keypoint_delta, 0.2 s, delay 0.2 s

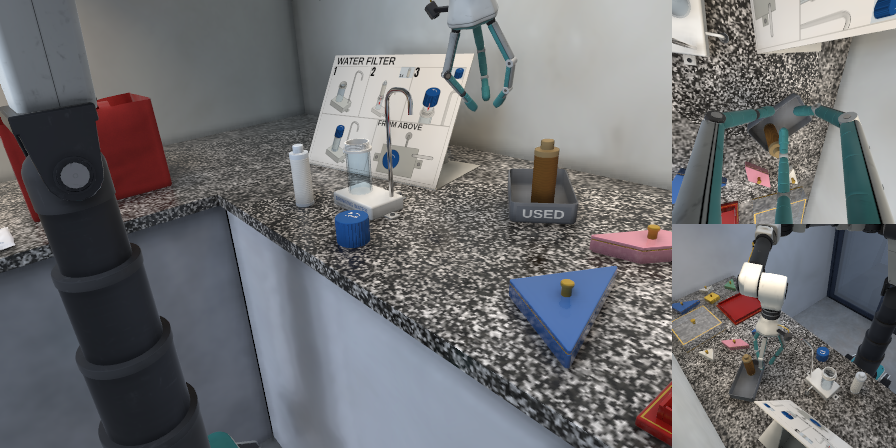R 262 178 892, 22 96 18, 95 -25 17, 33, tips 0 -23 200, 20 12 200, -20 11 199. Base. Camera 377, -4 41 91, 100 10 0

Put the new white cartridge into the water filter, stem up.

R391506532518488548523472544t500501500i501500499m500500500 B500500500
